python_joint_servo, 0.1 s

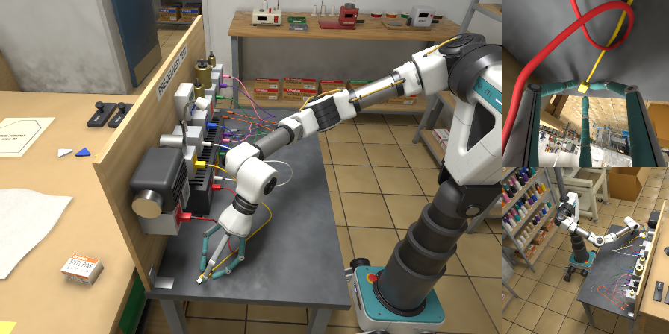R joints 62 6 -67 65 -131 58 100, 685 204 16, 42 40 -82, -68 73 0, 31, tips 0 -24 200, 14 10 197, -21 12 199. Torso joints 353. Base. Camera 561 629 740, 3 -77 -64, -100 -4 1
arm.servo_j([1.084, 0.108, -1.164, 1.140, -2.288, 1.021, 1.754])
arm.gripper.move(0.031)
arm.move_thumb(0.000, -0.024, 0.200)
arm.move_index(0.014, 0.010, 0.197)
arm.move_middle(-0.021, 0.012, 0.199)
torso.move(0.353)
base.move(0.000, 0.000, 0.000)

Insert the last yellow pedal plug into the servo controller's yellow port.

arm.servo_j([1.115, 0.058, -1.169, 1.035, -2.226, 1.081, 1.662])
arm.gripper.move(0.041)
arm.move_index(0.033, 0.014, 0.201)
arm.move_middle(-0.020, 0.011, 0.200)
